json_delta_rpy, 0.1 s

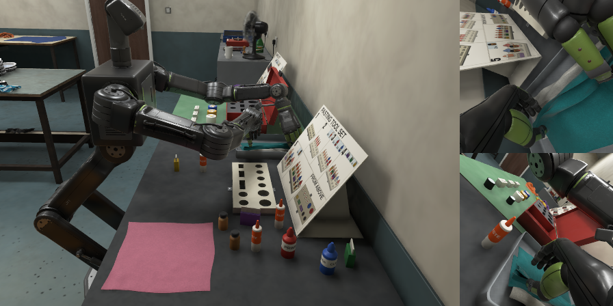R 486 150 54, 15 26 -95, -3 97 25, 26, tips 15 26 124, 21 67 126, 4 68 125, -12 68 121, -28 70 110. L 663 154 52, 34 26 -91, -8 97 24, 26, tips 15 -27 124, 21 -67 126, 4 -67 125, -12 -68 122, -27 -69 109. Base. Camera 367 -1126 620, 2 90 -44, 100 -2 2

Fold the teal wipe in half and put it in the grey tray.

{"right": {"position": {"x": 0.0, "y": -0.9, "z": 0.8}, "grip": 0.36, "thumb": {"thumb_x": -0.5, "thumb_y": -2.6, "thumb_z": -0.1}, "index": {"index_x": 0.0, "index_y": 1.8, "index_z": -0.1}, "middle": {"middle_x": 0.0, "middle_y": 2.8, "middle_z": -0.2}, "ring": {"ring_x": 0.0, "ring_y": 3.5, "ring_z": 0.0}, "little": {"little_x": 0.0, "little_y": 2.7, "little_z": 0.0}}, "left": {"grip": 0.36, "thumb": {"thumb_x": 0.2, "thumb_y": 2.9, "thumb_z": 0.0}, "index": {"index_x": 0.0, "index_y": -2.4, "index_z": 0.1}, "middle": {"middle_x": -0.1, "middle_y": -2.1, "middle_z": -0.1}, "ring": {"ring_x": 0.0, "ring_y": -2.3, "ring_z": 0.0}, "little": {"little_x": 0.0, "little_y": -3.3, "little_z": 0.0}}}
